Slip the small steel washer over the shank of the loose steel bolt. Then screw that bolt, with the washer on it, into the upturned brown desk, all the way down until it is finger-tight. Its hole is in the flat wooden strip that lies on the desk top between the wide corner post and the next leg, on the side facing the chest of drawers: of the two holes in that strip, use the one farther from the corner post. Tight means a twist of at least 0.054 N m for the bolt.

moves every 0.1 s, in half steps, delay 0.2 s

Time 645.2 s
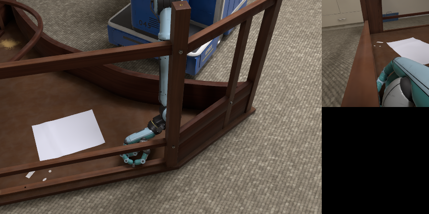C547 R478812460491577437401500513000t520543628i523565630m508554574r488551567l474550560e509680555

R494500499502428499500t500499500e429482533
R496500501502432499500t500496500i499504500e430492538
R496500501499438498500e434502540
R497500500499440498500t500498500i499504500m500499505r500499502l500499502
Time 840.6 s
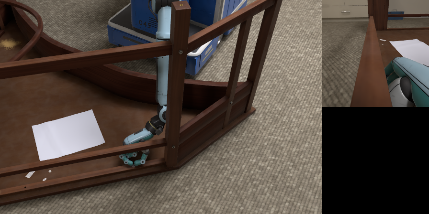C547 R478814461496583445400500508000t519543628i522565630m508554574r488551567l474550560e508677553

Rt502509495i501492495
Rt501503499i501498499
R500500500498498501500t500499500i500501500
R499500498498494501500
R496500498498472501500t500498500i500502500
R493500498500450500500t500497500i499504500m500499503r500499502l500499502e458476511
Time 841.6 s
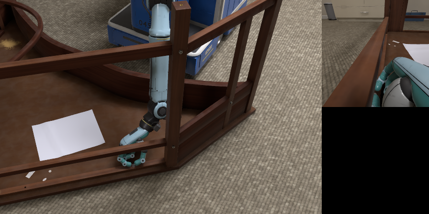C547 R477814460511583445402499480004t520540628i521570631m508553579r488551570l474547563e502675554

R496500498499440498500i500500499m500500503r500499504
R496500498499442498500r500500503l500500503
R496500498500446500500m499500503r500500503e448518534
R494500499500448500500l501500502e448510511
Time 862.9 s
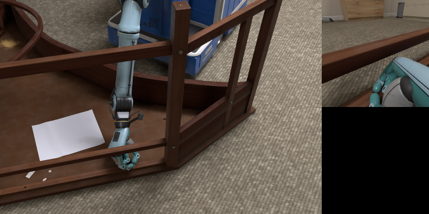C547 R478814460546583469444500417000t520544629i522565631m507552588r488548579l475546571e479676560

R501498502500534500500t502513494m500500496r500500496l501501497
R502498503500546500500m500500496l501501497e549494507
R505498503500552500500m500500496r500500497l501501497e553488493
R504498502500554500500m500500496r500501497l500501497e555486479
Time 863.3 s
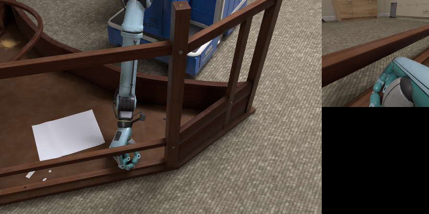C547 R478814460543583463434500424000t520544628i522565630m508552583r488548573l475547567e481676561

R504498502501558502500
R504500502501562502500m500500497r500501497l500500497
R506498501501566502500m500501497r500501497l500501498
R506498501501570502500
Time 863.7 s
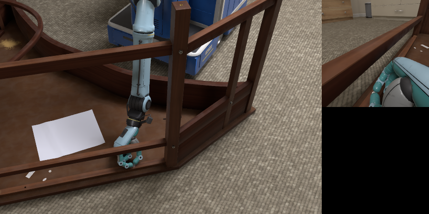C547 R478814460529583452414501449000t520544629i522565630m508552578r489548570l475548563e490674559

R506498501501572502500
R506498501501570502500m500501499r499502499l500501499
R506500501501560502500
R504500499501538502500
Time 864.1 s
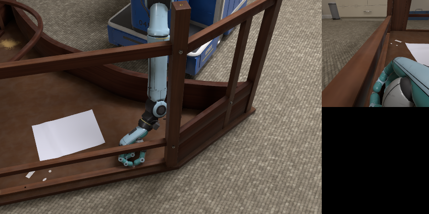C547 R478814461508583444401501486000t520543629i522565630m508553575r489549568l474549561e501674554

hold
hold
R499500498
hold
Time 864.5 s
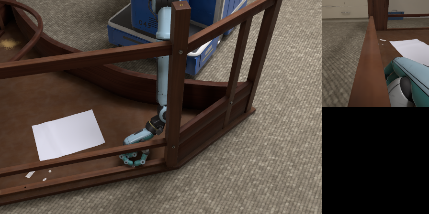C547 R478814461496583444400500508000t520544629i522565630m508554575r488551567l474550561e508678553

Rt502512493i502490494
Rt501505497i501496497
Rt500499500i500501500
hold
R499500498500498500500t500499500
R496498498500480500500t500498500i500502500
R495498497500456500500t500497500i499503500e464476506
R493498498500436500500t500496500i499504500m500500501r500500501l500500501
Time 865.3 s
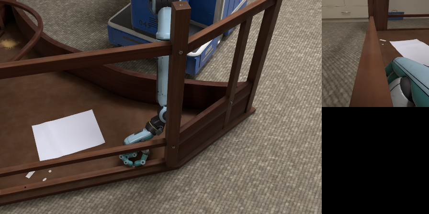C547 R478814460496583444400500507000t520543629i522566630m508554575r488551567l474550561e508678553

R494502502502430499500t500499500i499504500m500499506r500498505l500500503
R497502502500432497500m500499507r500499504l500498504
R497502502500436497500i500501500m500500507r500498508l501497507
R497500500499438498500m500500503l501498504
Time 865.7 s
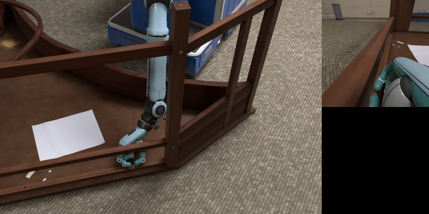C547 R478814460514583446404499473005t520539629i521571630m508553578r488549570l474550563e501674555

R494500499499442498500m500500503r500499506l500500503
R494500499499444498500m500500503l500500502
R494502499500448500500t500501499e445512518
R496500498500448500500m499500502e445504495
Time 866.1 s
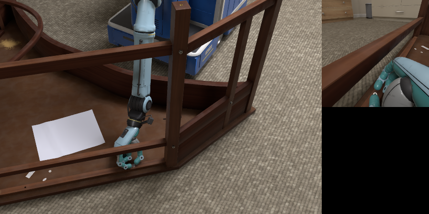C547 R478814460532583455419500441004t520540629i521571630m508553584r488548577l474548568e491675561

R497500500500450497500m499500502l501500501
R498500501500462497500
R498500501500478497500m500499502l501499501
hold
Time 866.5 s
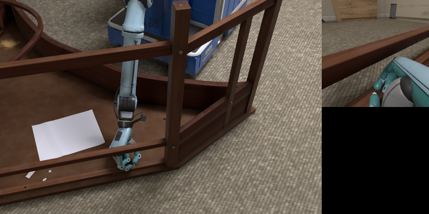C547 R478814460544583466439500420003t520541628i521571630m507553587r488548578l474547570e482677562

hold
hold
hold
R501500502t500502500i500497499
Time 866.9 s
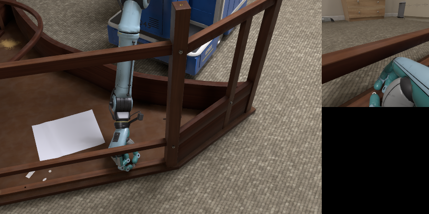C547 R478814460547583469445500417003t520541628i521571630m507552588r488548579l475546571e479677561

Rt500504501i500494500
hold
R500500500500502500500t501504500i501495500
Rt501499499i501494499
Rt501502498i501497498
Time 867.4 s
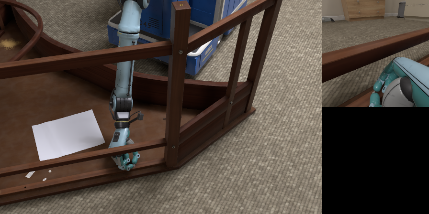C547 R478814460547583469445500417000t520544629i522567630m507552588r488548579l475546571e479677561

R500500500500502500500t501507496i501493496m500500497r500500497l500501498
R501500502500504500500t501512494i502490493m500500496r500500496l501500497
R501500502500518500500l501501497
R501500502500534500500t501513494i502488493m500500496r500500496l501501497
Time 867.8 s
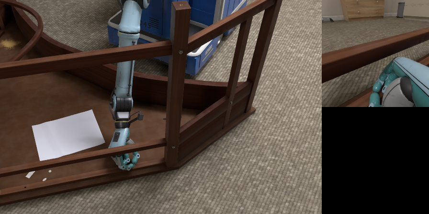C547 R478814460546583469444500417000t521544628i522566630m507552587r488548578l475547570e479677561

R502500503500546500500m500500496l501501497e548498513
R504500505500550500500m500500496r500500497l500500497e551492500
R504500502500550500500m500500496r500501497l500500497
R504500502501554502500
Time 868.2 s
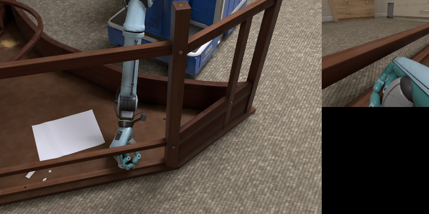C547 R478814460541583462432500427000t520544628i522566631m507552582r488548573l475548566e484677563

R504500502501558502500m500500497r500501497l500501497
R504500502501564502500m500501497r500501497
R504500502501570502500
R506500501501572502500m500501498r499501498l500501499
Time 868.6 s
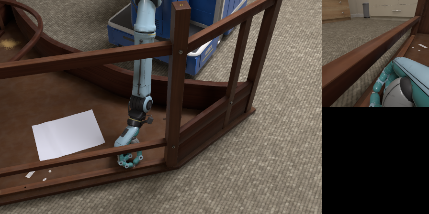C547 R478814460528582451413501451000t520544629i522565631m508552578r488549570l475548562e492674560

R506500501501570502500
R506500501501562502500
R506500501503544500500t502513493r500502499
hold
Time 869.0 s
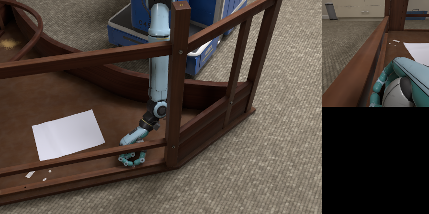C547 R478814461507582444401500489000t520543629i522565631m508553575r488550567l474549560e503675554

R500500500
hold
hold
Rt501507497i501494497
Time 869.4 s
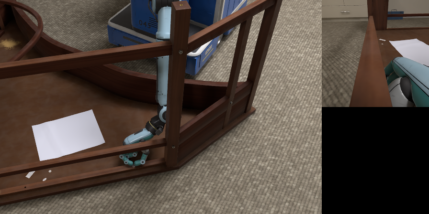C547 R478814461496583444400500508000t520543629i522565631m508553575r488551566l474550560e508678553

Rt500499500i500499500
R500500500500498500500i500501500
R499500498500494500500t500499500
R496500498498474501500t500499500i500502500
R495500497498450501500t500496500i499506500m500499506r500498505l500498504e459478512
R493500498500432500500t500497499i499505499m500498508r500498504e440478525
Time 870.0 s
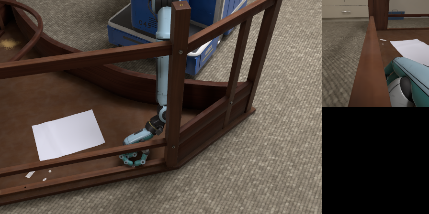C547 R478814461497583444400500506000t520543629i522566631m508553575r488551566l474550560e508678553

R494500499500430497500t500497499m500499507r500499503
R496500501500434497500t501500499m500500505r500500502l501500502
R496500501499438498500t501501500m500501504r500500502l501500502
R497500500499440498500m500500503r500500502
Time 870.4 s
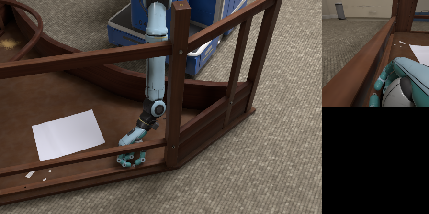C547 R478814460516583447404500471004t520539628i521571630m508551582r488549570l474548564e500675556

R496498498499442498500t500501500m500500503r500500502l500500502e445520544
R494500499500446500500m500500503r500500502l500500502e447514527
R493500498500448500500r500500502l500500502e446504502
R495500497499450498500r500500502l500500502e445496482
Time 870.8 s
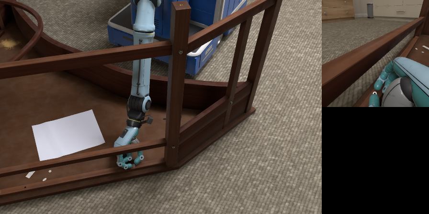C547 R478814460533583455420500440003t521540628i521571630m508551587r488549573l474547567e490677563

R499500498500452497500r500500502l500500502
R500500500500464497500r500500502
R498498501l501500501
Rr500499502
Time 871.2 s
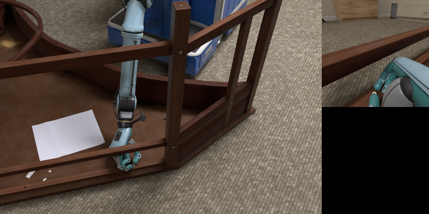C547 R478814460544583466440499420003t521540628i521571630m508551588r488549576l474547569e482677562

Rl501499501
hold
Rr500499501
Rt500503500i501497500
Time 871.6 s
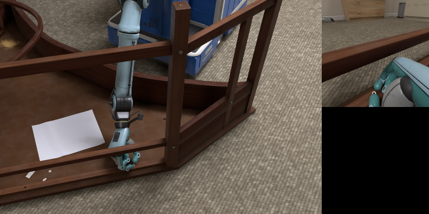C547 R478814460547583469445500417003t521540628i521571630m508551588r488548578l475546571e479677561

Rt500505500i501495500
Ri501495500
R500500500500502500500t500504500i500495500
Rt500498500i500495500
Rt500501499i500498499
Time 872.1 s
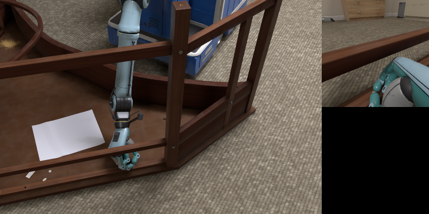C547 R478814460547583469445500417000t521544628i522566630m508552588r488548579l475546571e479677561

Rt501506496i501495496m500500498r500500497l500500498
R501500502500502500500t501510495i502491494m500500496r500500496l501500497
R500500500500510500500t501511494i502489493
R501500502500526500500t501512494m500500496r500500496l501501497
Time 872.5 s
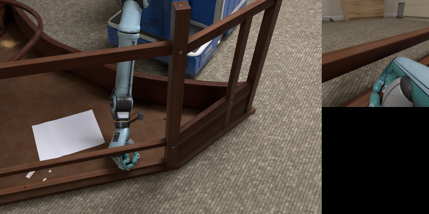C547 R478814460546583469444500417000t521544628i522566630m508552587r488548577l475546569e479677561

R502500503500540500500m500500496l501501497
R504500502500548500500m500500496r500500497l500501497e551496506
R504500502500550500500m500500496r500501497l500500497e552490492
R504500502501552502500
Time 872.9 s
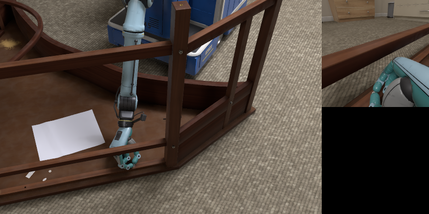C547 R478814460541583462432500427000t520544628i522566630m508552582r489548573l475547565e482677562

R504500502501558502500t502512494m500500496r500501497l500501497
R504500502501562502500
R506500501501566502500m500501497r499501497
R506500501501570502500l500501499
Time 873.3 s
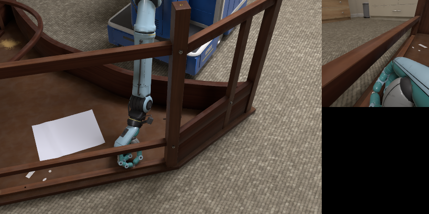C547 R478814460528582451413501451000t520544628i522565630m508552577r489549569l475548562e491675560

R506500501501572502500
R506500501501568502500m500501499r500502499
R506500501501554502500
hold
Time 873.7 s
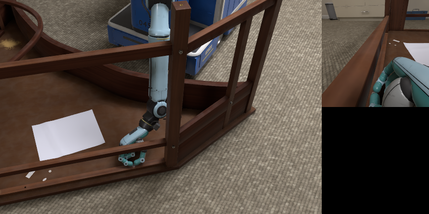C547 R478814461507582444401500489000t520543628i522565630m508553575r488549567l474549561e502674554

hold
R499500498500504500500
hold
hold
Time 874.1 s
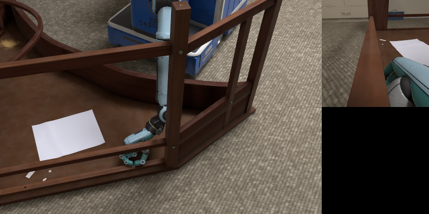C547 R478814461496583444400500507000t520543628i522565630m508554574r488551567l474549561e508678553

Rt502510495i502492495
Rt500503499i500497499
R499500498500498500500t500499500i500501500
R499500498500494500500
R496500498500474500500t500499500i500502500
R495498497500450500500t500498500e460476511
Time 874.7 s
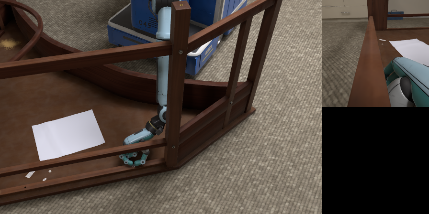C547 R478814461496583444400500508000t520543628i522565630m508554574r488551567l474549561e508678553

R493498498500432500500t500496500i499505500m500499505r500500503l500500503
R494500499500430500500
R496500501500434500500t500499500m500499506r500499502l500500503
R497500500500438497500t500501500m500499507r500497505l501498505
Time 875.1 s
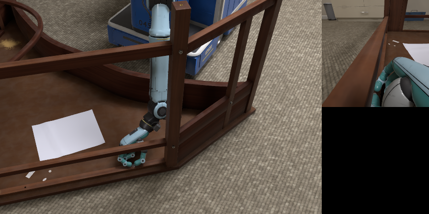C547 R477814460511583445402499480003t520540628i522569630m508553577r488551568l474549562e502675555

R496500498500440497500t500502500m500500503
R496500498499442498500m499500503r500499503l500499502e444520545
R494500499500446500500m499500503r500500502l500500502e446516528
R494500499500448500500r500500502l500500502e447506504
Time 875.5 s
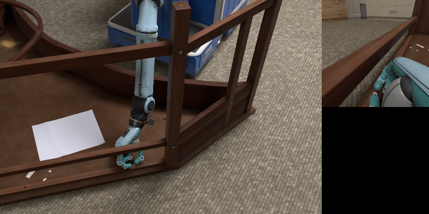C547 R478814460530583453415500447003t520540628i521571630m508552583r488548574l474547567e493675561

R496500498499450498500m500500503r500500502e443496484
R497502500500452497500m500500503r500500503l501500502
R498500501500464497500
Rr500500502l501499501
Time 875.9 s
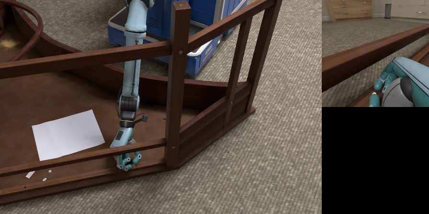C547 R478814460542583463435499424003t520541628i521571630m507551587r488548576l474547569e484677563

hold
hold
hold
hold
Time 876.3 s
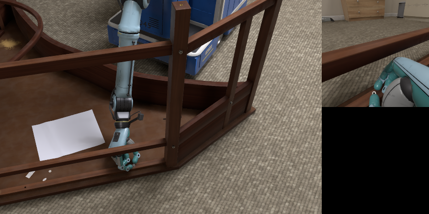C547 R478814460546583469444500417003t520541628i521571630m507551588r488548578l475546571e479676561

hold
Rt500503500i500496500
Rt500505500i501494500
hold
R502500499500502500500t500504499i501494499
Rt500500499i500499499
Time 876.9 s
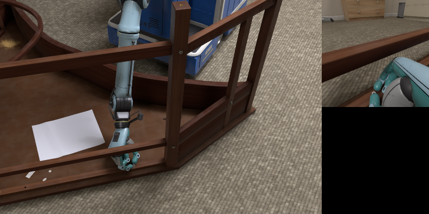C547 R478814460547583469444500417000t520543628i522568631m507551588r488548578l475546571e479676560

Rt501503497i501496497m500501499r500500499l500500499
Rt501508495i501492495m500500497r500500497l500500497
R500498500500504500500t502512494i502489494m500500496r500500496l501500497
R501498502500518500500m500500496l501501497
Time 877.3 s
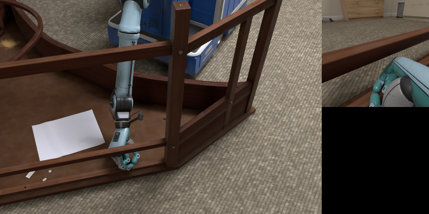C547 R478814460546583468444500417000t520544628i522566630m507551588r488548578l475546571e479677561

R502498503500534500500m500500496r500500497l501501497
R502500503500546500500m500500496r500500497l500500497
R505500503500550500500i502489493m500500496r500500497l500500497e552492497
R504500502500552500500m500500496r500501497l500501497
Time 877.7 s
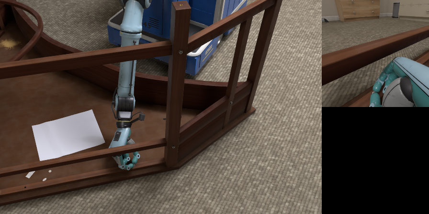C547 R478814460544583465437500422000t520544628i522565630m507552583r489548574l475547567e481676562

R505500503501556502500m500500496r500501497l500501497
R505500503501560502500
R507500502501566502500t503513493m500501498r499501498l500501498
R506500501501570502500
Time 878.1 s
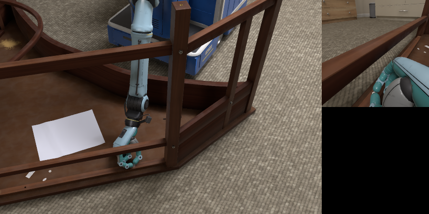C547 R478814460532582453417500444000t520544628i522565630m508552578r489548570l475548563e490675560

R506498501501572502500m500502498r499501498l500501499
R506498501501570502500
R506500501503560500500r500502499
R504500499503540500500
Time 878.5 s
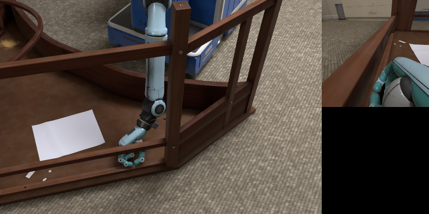C547 R478814460512582444402500480000t520543628i522565630m508553575r488549568l474549561e501674554

hold
R500500500500508500500
hold
hold
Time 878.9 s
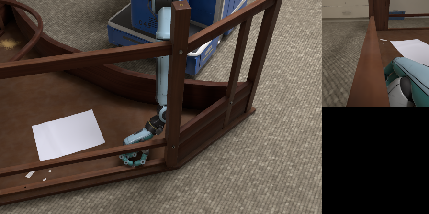C547 R478814461496583444400500507000t520543628i522565630m508554574r488551567l474549561e508678553

Rt502512494i502490494
Rt501506497i501495497
R500500500500498500500t500499500i500499500
Ri500501500
R499500498500494500500t500499500
R496498498500474500500t500498500i500502500
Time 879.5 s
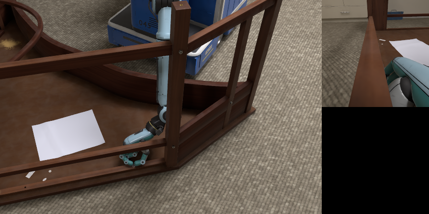C547 R478814461496583444400500508000t520543629i522565630m508554574r488551567l474549561e508678553

R493498498500450500500t500496500i499505500m500499505r500499502l500500503e459476510
R493500498500432500500t500498500i499505500m500498509r500498507l500498504
R496502501502430499500m500498509r500499506l501498507
R496502501502434499500m500498505r500499503
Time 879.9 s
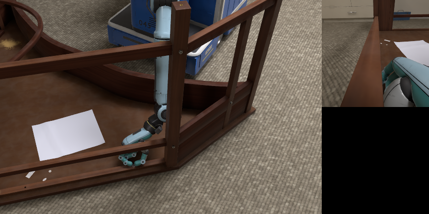C547 R477814460502583444400500496002t520541629i522568630m508554575r488551567l474549561e505676553

R496500501499438498500m500499504r500500502l500500503
R496500501499440498500m500500503r500500502l500500502
R496500501499442498500r500500502l500500502
R496500498500446500500m500501502r500500502e449520536
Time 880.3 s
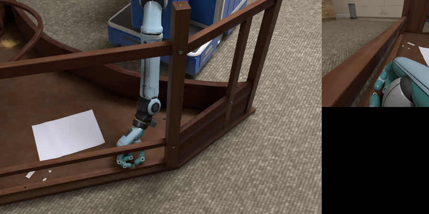C547 R478814460523583449409500458003t520540628i521571630m508551584r488549574l474547568e495675558

R494500499500450500500m500501502r500500502l501500501e449510513
R496500498500452500500r500500502l501499501e446498487
R497502500500452497500r500499502e445492470
R498500501500464497500
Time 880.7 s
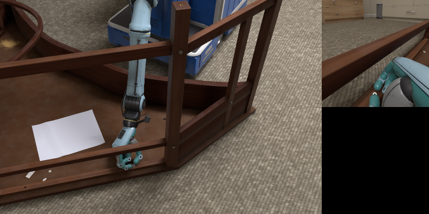C547 R478814460537583459427499432003t520540628i521571630m508551587r488549576l474547570e486678564

R498500501500478497500r500499501
hold
hold
hold
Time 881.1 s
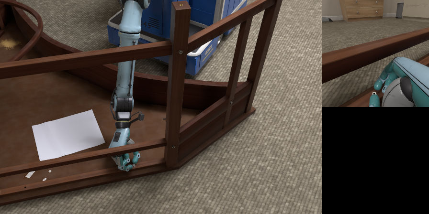C547 R478814460546583469444500417003t520540628i521571630m508552588r488548578l475546571e479676561

hold
Rt501503499i501496499
R500500500500502500500t501505500i501494500
hold
